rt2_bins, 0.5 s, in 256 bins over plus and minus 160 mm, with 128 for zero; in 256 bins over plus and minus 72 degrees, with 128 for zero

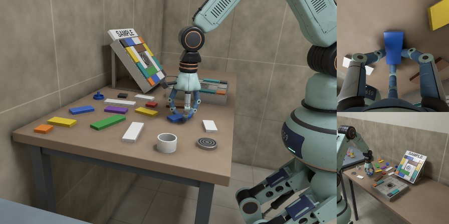R 447 22 19, 0 0 -100, 1 -100 0, 35, tips 0 -25 146, 23 15 146, -21 12 145. Base. Camera 556 819 328, -6 -93 -36, -100 4 6

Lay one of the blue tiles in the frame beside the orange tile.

0 99 89 182 128 129 145 218 128 126 130 130 129 129 126 130 130 128 128 128
